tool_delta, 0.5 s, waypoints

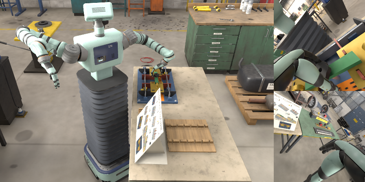R -450 714 1124, 0 100 0, 58 0 -82, 81, tips 13 -10 103, 18 89 104, 3 90 105. L 173 1049 1769, 0 100 0, 97 0 24, 66, tips 20 6 104, 17 -73 106, 4 -73 106. Base. Camera 1151, 0 57 82, 100 0 0

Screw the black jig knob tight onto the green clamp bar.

R498500501500500500500t500500500i500500500m500500500 L501499501500499495489t492489501m500500500 B500500500
